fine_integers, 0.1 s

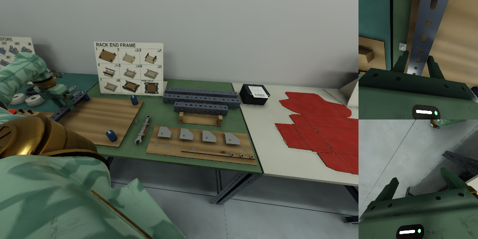R 341 -457 208, 0 -1 -100, 0 100 -1, 110. L 140 799 53, -1 0 -100, 58 -82 0, 49. Base. Head 42 46. Camera 179 54 448, 51 47 -72, 67 -74 0
34131,-45703,20762,-41,31405,-121,11000,13965,79850,5254,-29935,-9519,101,4946,0,0,0,7394,7999

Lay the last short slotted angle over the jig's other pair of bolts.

34153,-45724,20745,-41,31406,-115,11000,13918,79793,6066,-29937,-9519,107,4946,7,-4,-2,7367,7995
